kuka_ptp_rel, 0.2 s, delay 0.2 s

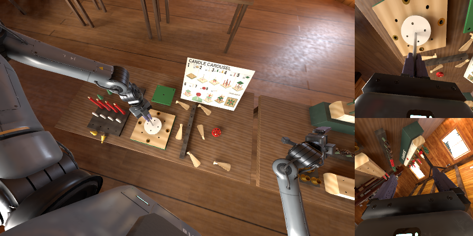R joints 18 42 -29 101 50 -60 54, 619 -486 307, 73 -61 -31, 67 57 48, 94. L joints -51 124 18 127 -38 8 41, 337 294 196, -7 -25 -97, 96 -27 0, 10. Torso joints 480. Base. Head 30 69. Camera 208 28 827, 31 18 -93, 50 -87 0

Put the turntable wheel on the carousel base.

L: GRIP(0.4)
